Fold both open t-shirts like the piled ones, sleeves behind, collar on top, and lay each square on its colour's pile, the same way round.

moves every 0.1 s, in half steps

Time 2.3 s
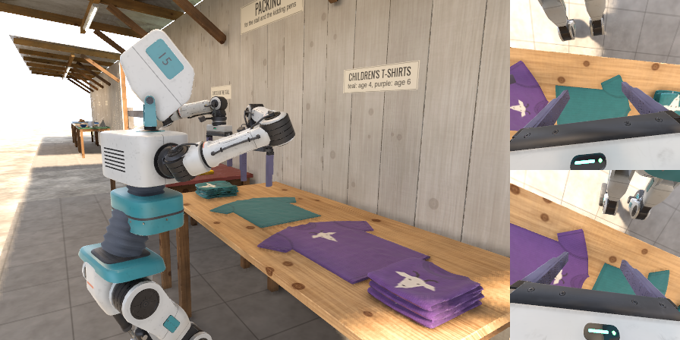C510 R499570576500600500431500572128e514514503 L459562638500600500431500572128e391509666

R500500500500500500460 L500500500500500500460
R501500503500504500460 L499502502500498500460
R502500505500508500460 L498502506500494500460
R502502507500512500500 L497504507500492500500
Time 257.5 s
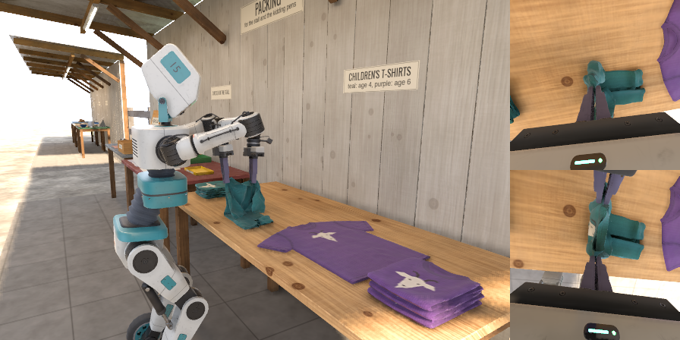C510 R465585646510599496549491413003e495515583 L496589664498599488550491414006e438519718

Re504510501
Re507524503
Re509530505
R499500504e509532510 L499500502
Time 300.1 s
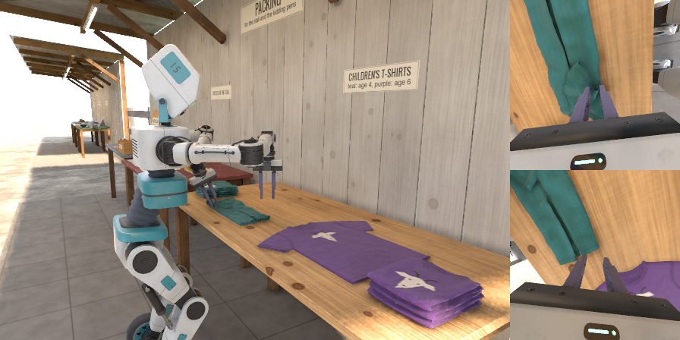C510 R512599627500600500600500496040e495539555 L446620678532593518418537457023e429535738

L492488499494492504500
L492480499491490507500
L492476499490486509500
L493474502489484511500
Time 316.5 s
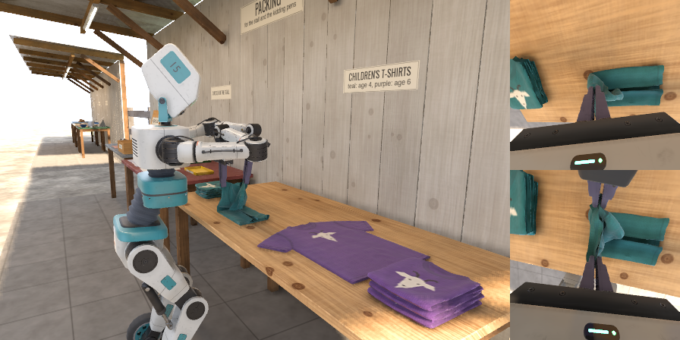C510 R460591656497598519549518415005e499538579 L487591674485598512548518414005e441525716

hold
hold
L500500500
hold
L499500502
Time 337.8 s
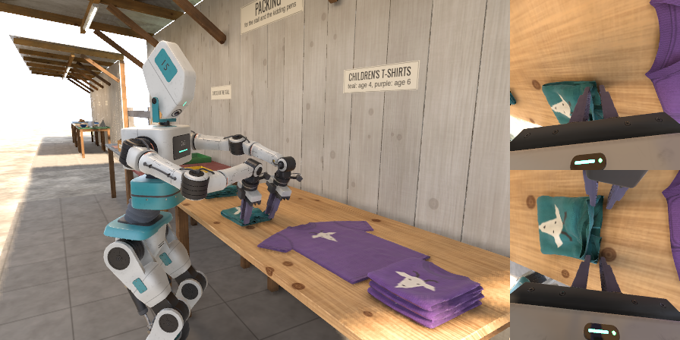C510 R487619609488593535547537420023e449560526 L514619626476593529545537419022e479542659

R514500475483500489500 L514500475480500490500
R514498475482500491500 L514500475481498488500
R513498477480500490500 L515498478481498488500
R508498484483500489500 L510496485484500492500
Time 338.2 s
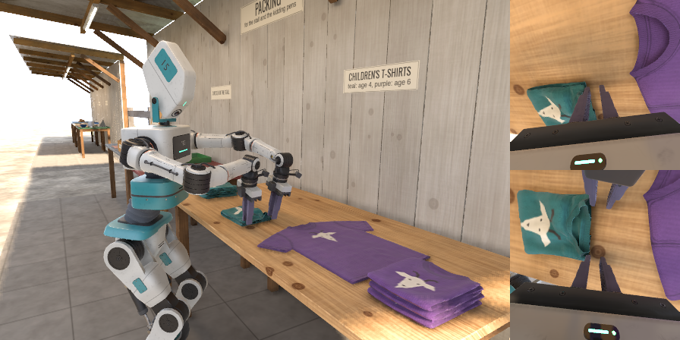C510 R490618604495598521550521416023e451556527 L517618621483597515548521415022e482538668

R504496491486502492500 L505494493486500492500
R504490495486502492500 L501490498486500492500
R500484500488500493500 L500482500488500493500
R499476502489500494500 L500474500489498494500
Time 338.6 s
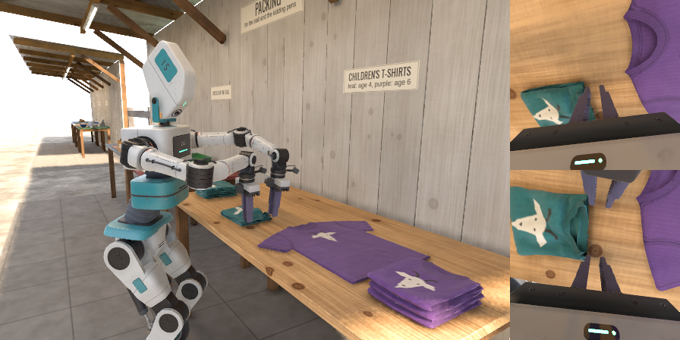C510 R490616603501599512550510414023e453553529 L518615621489599505549510413022e483534677

R500468500489500494500 L500468500489498496500
R500464500491500495500 L500466500491500496500
R500464500493500497500 L500464500493500497500
R500466500494500498500 L500468500494500498500
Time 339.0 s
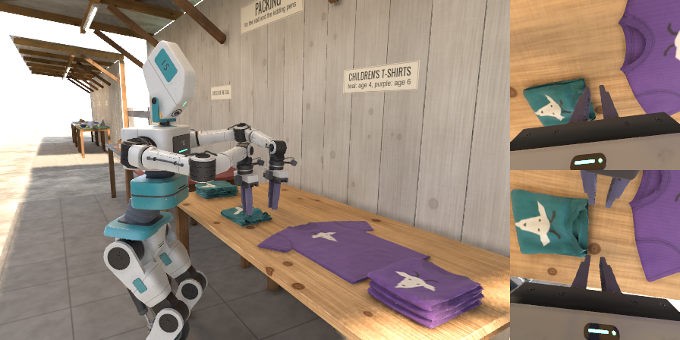C510 R490608603505600505550502413023e455548531 L518607621492600498550502413022e483530684

R500470500494500498500 L500472500496500499500
R500476500 L500476500498500499500
R499482502498500499500 L498482499498500499500
R500490500 L500490500
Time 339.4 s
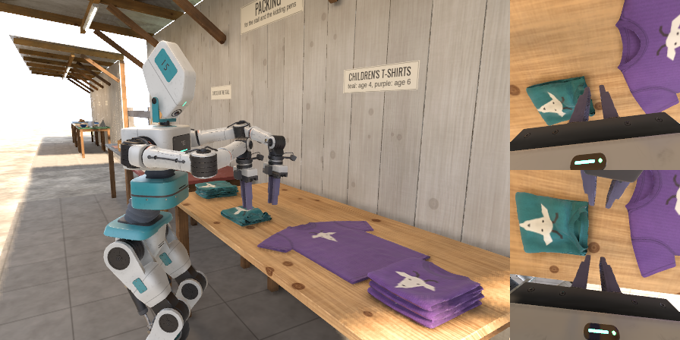C510 R490603603506600503550499413023e456544533 L517603621494600496550500413022e483527687

hold
hold
hold
R498502506502498501528 L496502505502498501528
R496504511504498501500 L493504512506498502500
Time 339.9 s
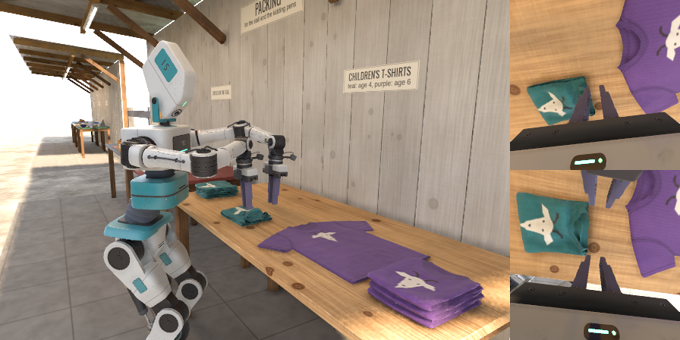C510 R490603603506600503550500414023e456544533 L517603621493600497550501414022e483527687

R492506516507496503500 L491506518507496503500
R490510520509494504500 L490508520507494503500
R490514520509494505500 L488514521507494503500
R490516522509494505500 L487518523509496505500
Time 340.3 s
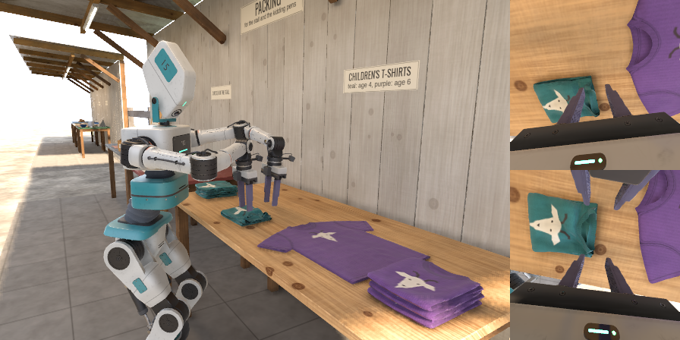C510 R488605607503600510553507416051e456547533 L515605625491600502553507416050e483527688

R490518520507496503500 L490520522509496505500
R492522516506496502500 L491520518507496503500
R493524512506498502500 L492522514506498502500
R494526511506500502500 L493526512504500501500
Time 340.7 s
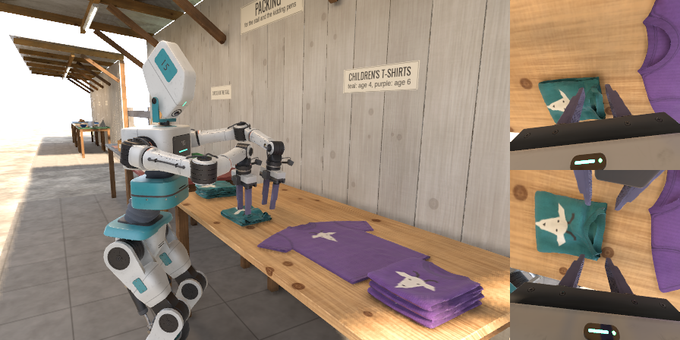C510 R486610611500599515556512418051e456551533 L513609630488599508555513418050e483529688

R495530509 L495532509504500501500
R495534507502500501500 L495534509503500503500
R497534507 L496534505
R499532504501500503500 L499532504502500501500
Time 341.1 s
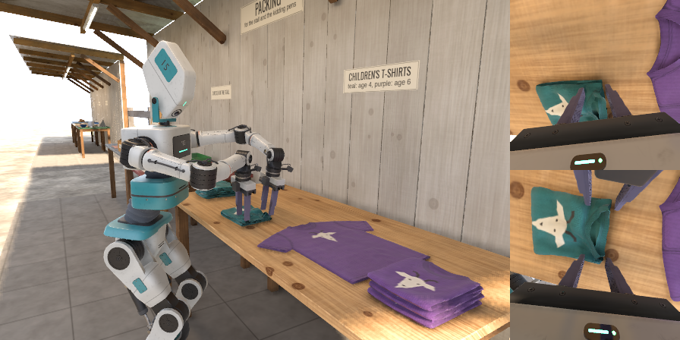C510 R485617613499599516555514418051e455555533 L512617631486599510555516418050e484532688

R499524502 L499526504
R499518502 L499518502
L500510500
R500502500
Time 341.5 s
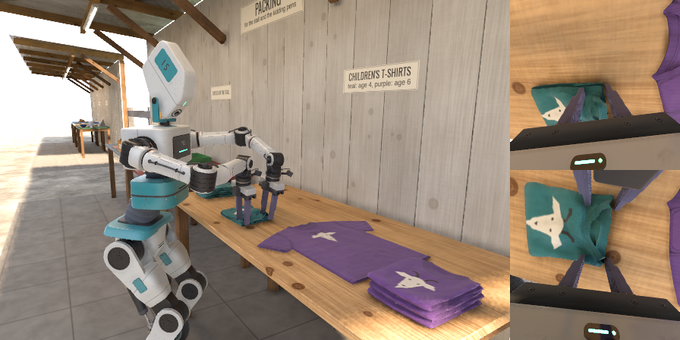C510 R485621613498599517555515418051e455557534 L511621632486599510555516418050e484535687

hold
hold
R500502500 L500502500
R500506500 L500506500
R500508500 L499508502
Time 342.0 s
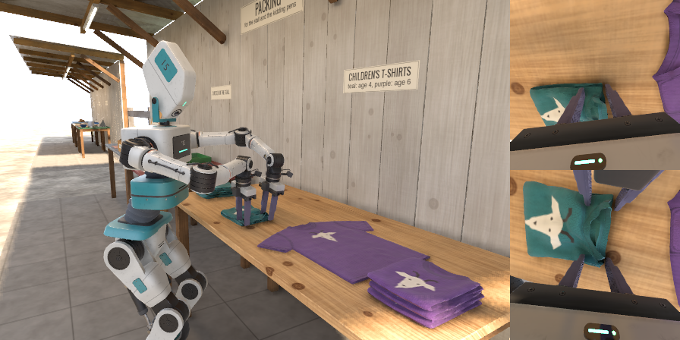C510 R485622613498599517555515418051e455557534 L511622632486599510555516418050e484535687

R500508500 L500508500
R500506500 L500508500
R500506500 L500508500
R500506500 L500506500
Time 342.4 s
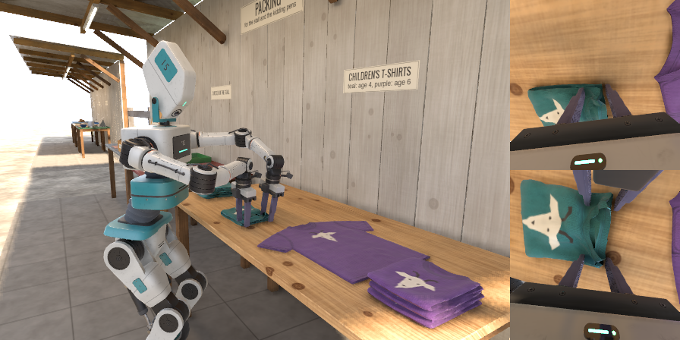C510 R485623613498599517555515418051e454558534 L511624632486599510555516418050e484536687

hold
L500504500
R499502502 L500506500
R499504502
R500504500
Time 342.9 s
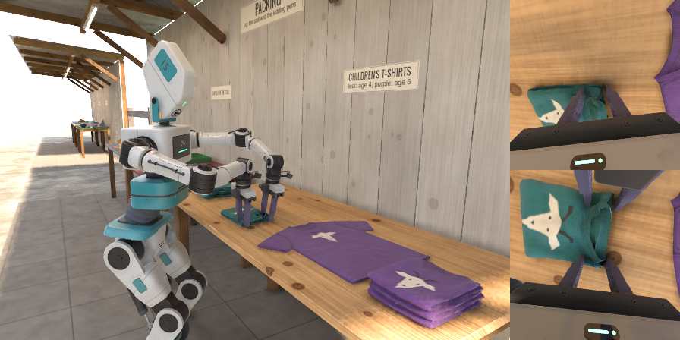C510 R485624614498599517555515418050e454558534 L511624632487599510555516418050e484536687

L499508502
R500504500
R500506500
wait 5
R500504500502500501492 L500508500502500501492
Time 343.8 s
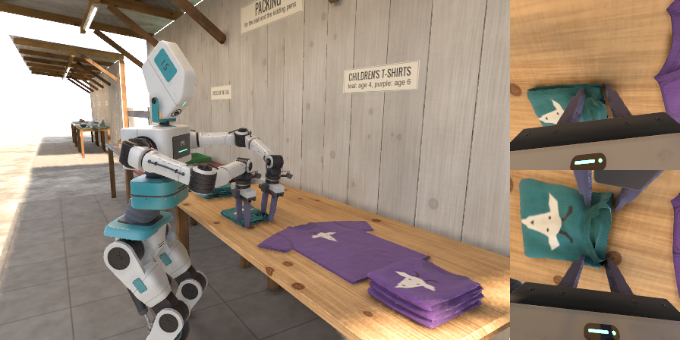C510 R485624614499599516555515418050e455558534 L511624632487599510555515418050e484536687

hold
hold
hold
L499506502
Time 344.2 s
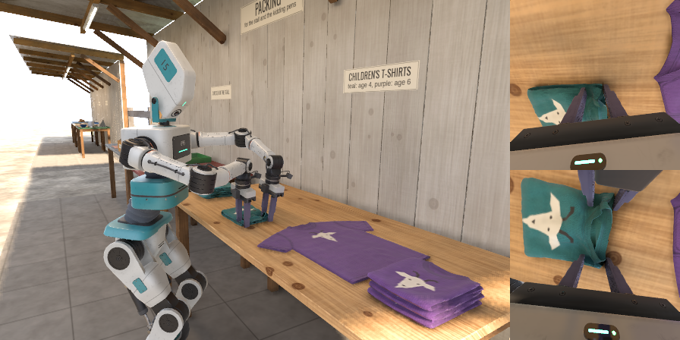C510 R485624614499599517555515418050e454558534 L511624632487599510555516418042e484536687

L497506501499500502492
hold
R500504500500500500492 L500506500500500500492
hold
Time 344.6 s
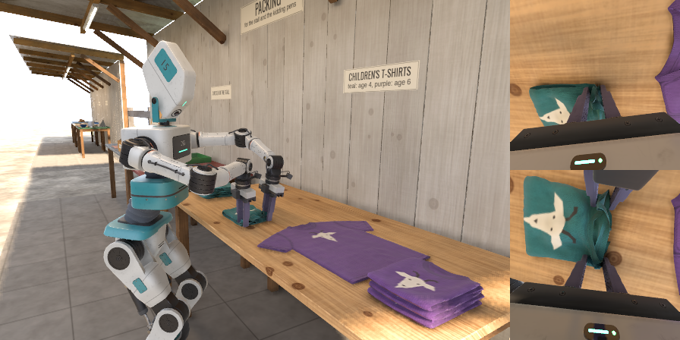C510 R485624614498599517555515418038e454558534 L511624632487599510555516418027e484536687

R500504500500500500492 L500506500500500500492
R500506500
R501506498500500500492 L501508498500500500492
hold
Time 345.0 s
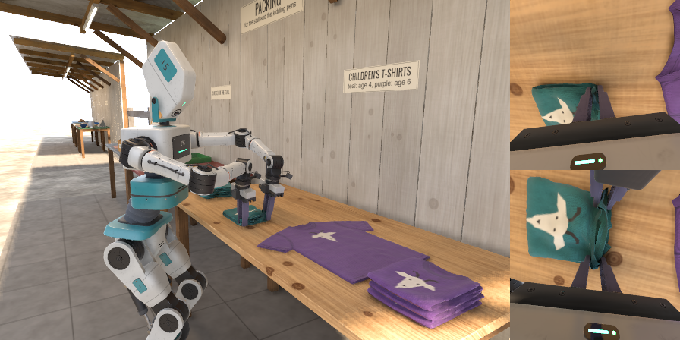C510 R485624614499598518555515418023e454559534 L511624632486598511555517418015e484536687

R501506496499500502492 L501510498498500499494
hold
R501506498498500499493 L501510498500500500495
L501508498
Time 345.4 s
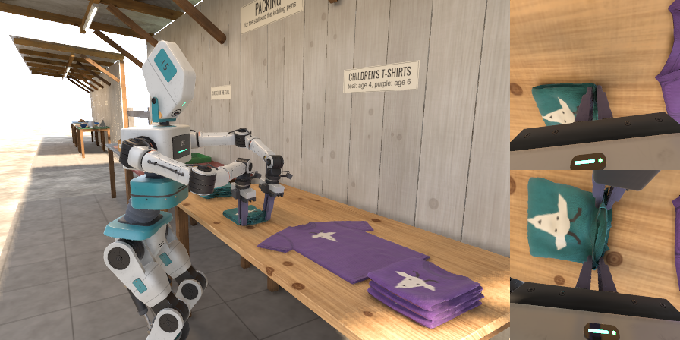C510 R485624614499598518555516418013e454559534 L511624632486598511555517418010e484536687

R501508496497500501495
hold
R501508496497500501496 L502510501498500499496
hold
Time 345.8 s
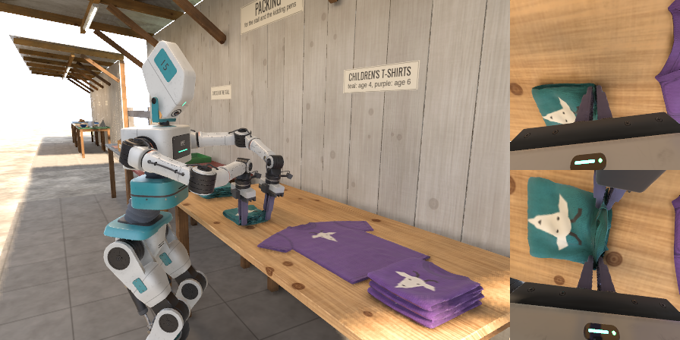C510 R485624614498598518556516418010e454558534 L511624632486598511555517418009e484536687

hold
hold
R501508498500500500496
hold
hold
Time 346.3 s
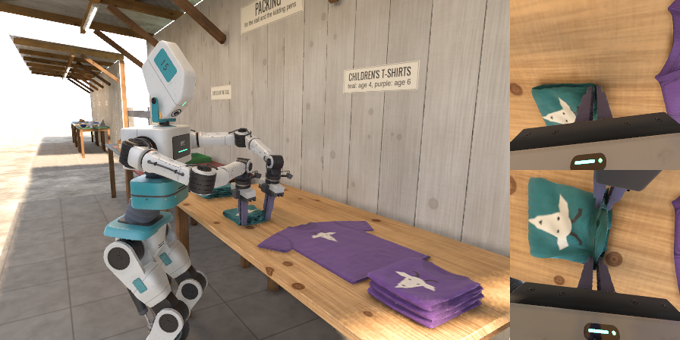C510 R485624614499598518556516419009e454559534 L511624632486598510555516418009e484536687

hold
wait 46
R499496497496500500500 L499498502497500501500
R497482501495500502500 L499486504495498502500
R497474507496498500497 L497474507496498500497
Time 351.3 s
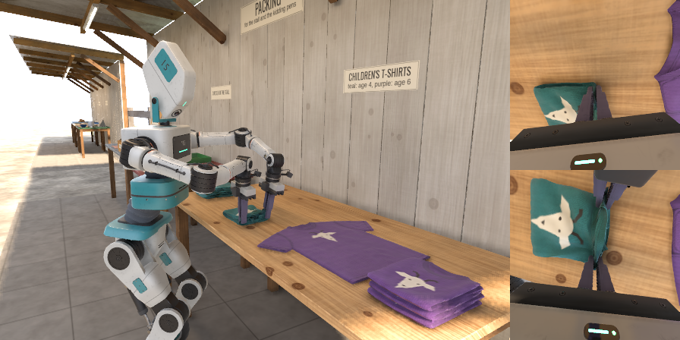C510 R485621614498599516556515418008e455557534 L511621633485599508555515418008e484536689

R496466509496500499497 L495466509496500499497
R495462509496500499500 L494464511496500499500
R495464509 L496464511496500499500
R496466509496500499500 L496464509496500499497
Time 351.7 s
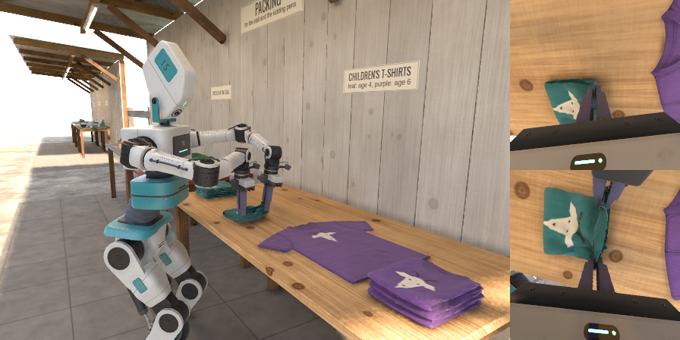C510 R484613616499599514556512418008e457553537 L510613635487599505555512418007e483531695

R495468509 L495466509
R495472507499500497500 L496474509498498499500
R498480506 L498482506
R499490504498498499500 L499490502
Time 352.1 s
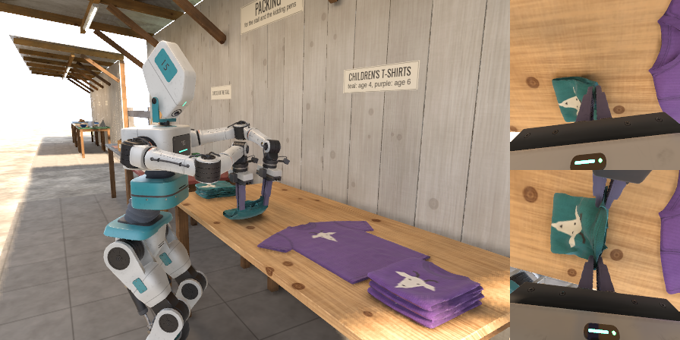C510 R483608618500599512557510418008e458550538 L509608636487599504556510418007e482528699

hold
L500500500
hold
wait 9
L500500500501500498500
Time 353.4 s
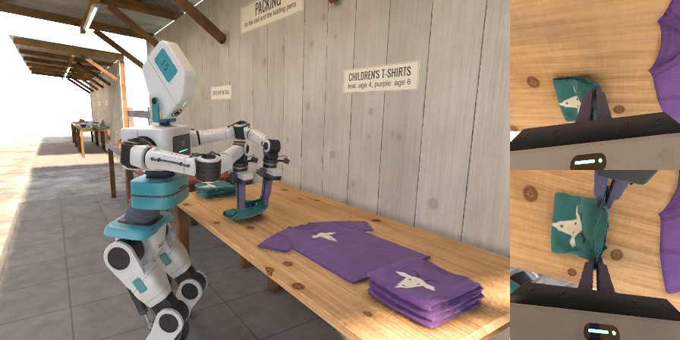C510 R483608618500599512557510418008e458549539 L509608636487599504556511418007e482527699

hold
L500500500
hold
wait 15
R499492504 L499492504498500499500
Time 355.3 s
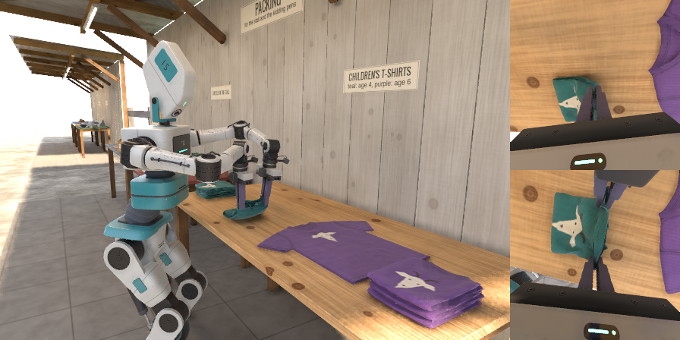C510 R483607618500599512557510418008e458549539 L509608636488599504556510418007e482527699

R496484509501500498500 L495482509498498499500
R493476512499498497500 L492474514499498497500
R492470514 L493470519497498497500
R493464519496498499500 L491464522496498499500
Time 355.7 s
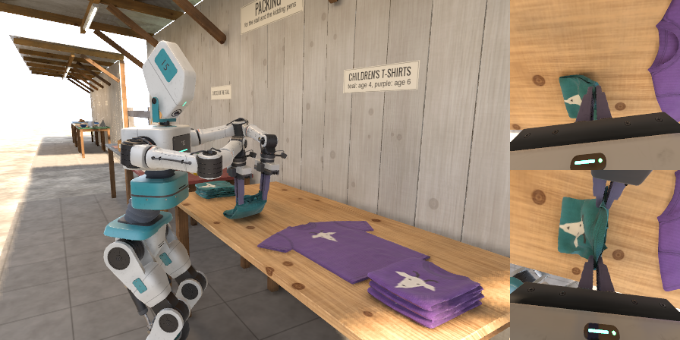C510 R481602621501599511558508419008e460547541 L507602640490599502558507419007e480524704

R493458523497496497500 L490458526498496499500
R493452525497496497500 L489452528498494499500
R493452523496494499500 L491450529496494499500
R496452522496492499500 L493452529496494499500
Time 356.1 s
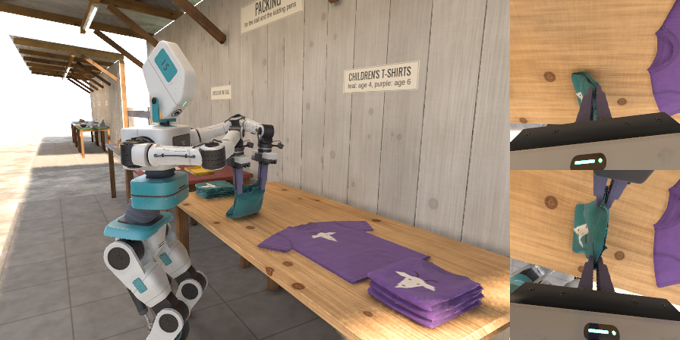C510 R480591626503600508561505421008e462540548 L505591646491600499561504421007e477520712

R499454521498492499500 L494454528498492499500
R502456518499492497500 L495456526499492497500
R502456518499492497500 L497456525499492497500
R504456517498490499500e500460522 L497456525498490499500
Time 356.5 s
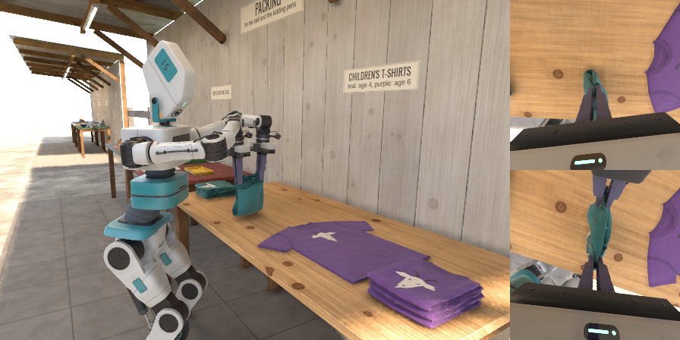C510 R480581630504600507566503425008e463534553 L504581652493600497566502425007e473516719

R507456515498488499500e497452518 L498458527500488500500
R511458515499488497497e497458520 L501458526500486500500
R513460516499486497500 L501458526498484499500
R516460515499484497500 L503460527498484499500
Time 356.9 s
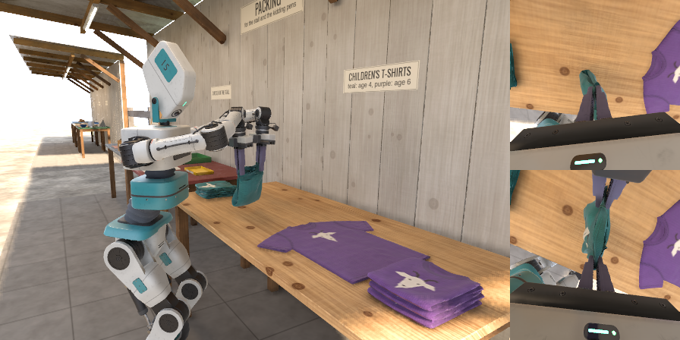C510 R483572634504600507574501432008e462525558 L504572658494600495574501433007e469513724

R518460515498482499500e495466524 L504462529501482498500e480482518
R518464513500482500500e492460521 L505464526501482498500e482482514
R519468512501482498500e494472517 L504466523500484500500
R520472510501484498500e495482518 L506472519500484500500
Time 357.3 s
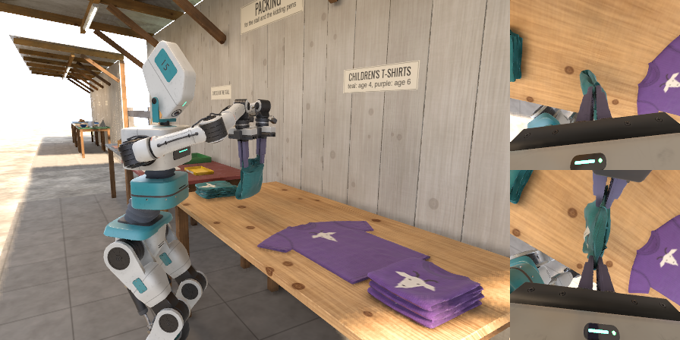C510 R487564637504600507582501443008e461518563 L505564663496600494582500443007e465510727

R519476507500486500500 L505478515500486500500
R513482505500490500500 L502484511500490500500
R509488504501492498500 L503488510500492500500
R506494502
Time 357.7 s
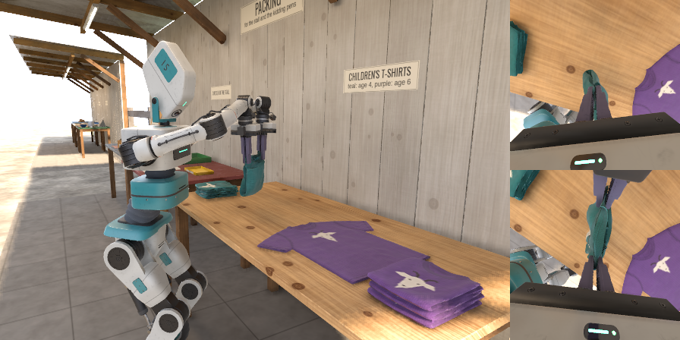C510 R490560638504600507586500449008e460516566 L506560666496600493586500449007e464509728

L501498503500498500500
L500500500
hold
hold
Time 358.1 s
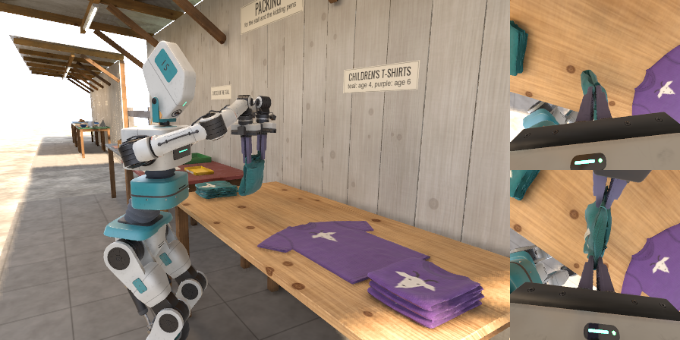C510 R490560638504600507586500449008e460515566 L506560666496600493586500449007e464509729

hold
hold
hold
hold
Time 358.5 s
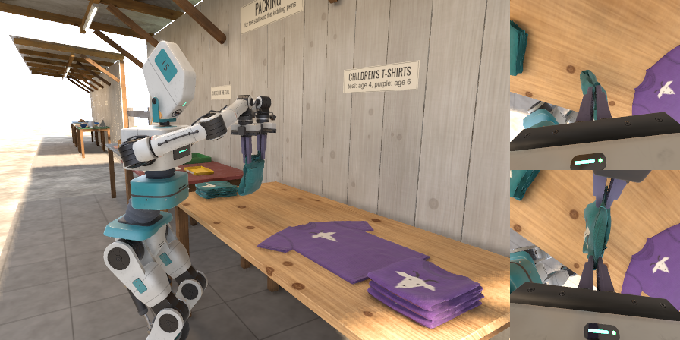C510 R490560638504600507586500449008e460516566 L506560666496600493586500449007e464509729

B500500502
B500500508
B500500518
B500500527
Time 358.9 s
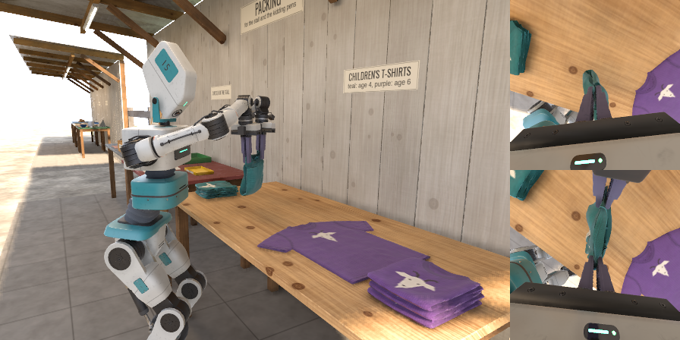C510 R489560642504600508588500452008e462516568 L504560670497600493588500453007e461509731

L499500502 B500500536
L499500502 B500500544
R499500502 B500500551
L499500502 B500500558
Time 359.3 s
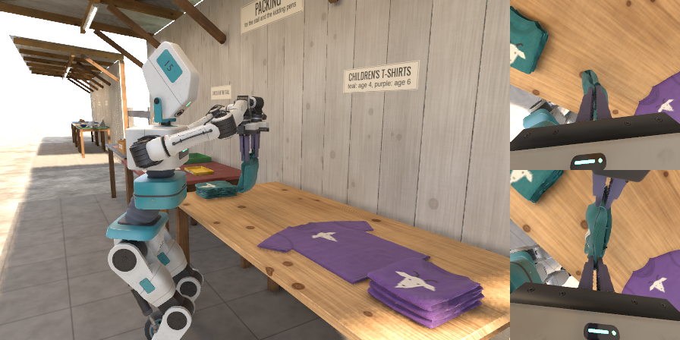C510 R486560657502600508594500466008e469516579 L497560687498600493594500466007e447509740

B500500564
B500500569
B500500573
R499500502500498500500 L499500502 B500500576
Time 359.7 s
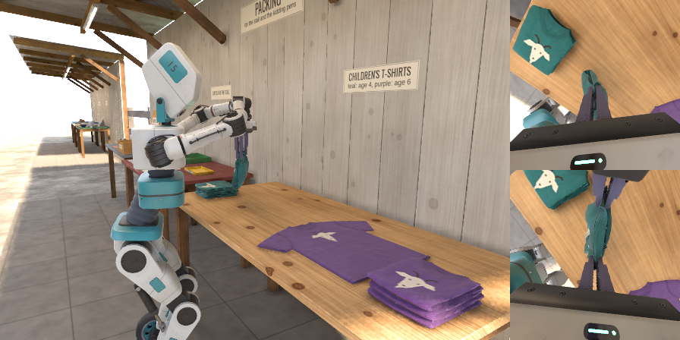C510 R478560679501600508599500487008e478516599 L481560711499600492599500487007e422509751

B500500578
B500500579
B500500579
B500500577
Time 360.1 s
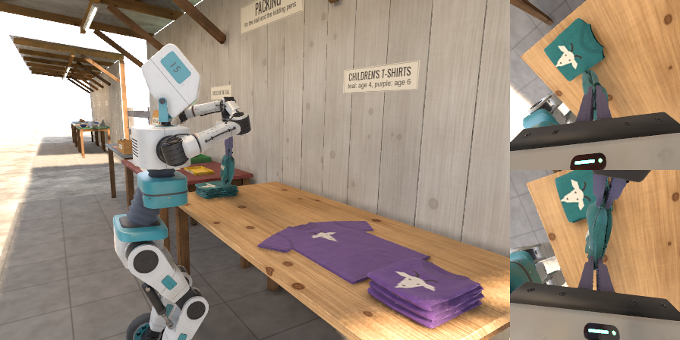C510 R463560700499600508599500512007e482516623 L458560732501600492599500512007e390509756

B500500574
B500500571
B500500567
B500500561
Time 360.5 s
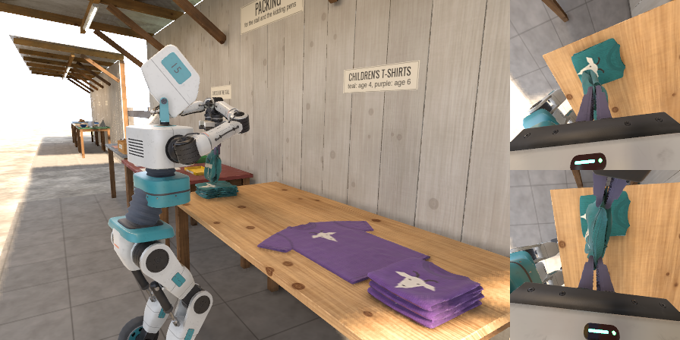C510 R445560715497600507594500534007e481516645 L434560746503600493594500533007e362509755

R501498498 L501498498 B500500555
B500500548
B500500540
L502500501 B500500531
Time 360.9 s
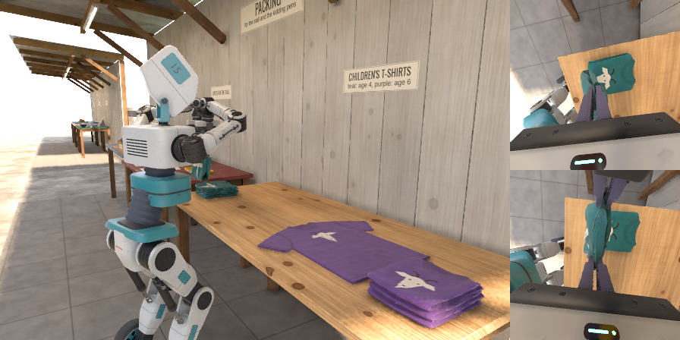C510 R433560723496600507589500546007e478515659 L417560752504600493589500546007e343509750

R502500501 B500500522
R503500499 B500500513
R503500499 L503500499
hold
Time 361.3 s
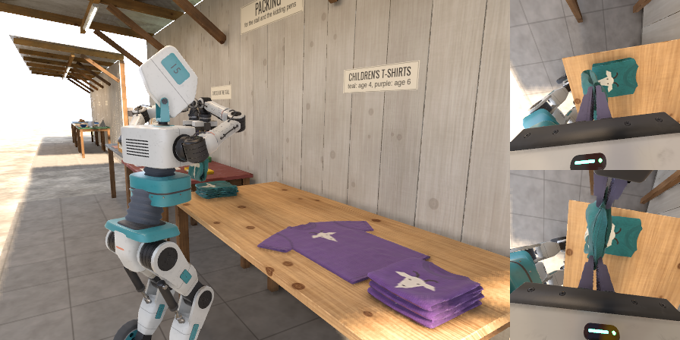C510 R430560725496600507587500549007e477515663 L414560752504600493587500549007e338509748

hold
hold
hold
hold
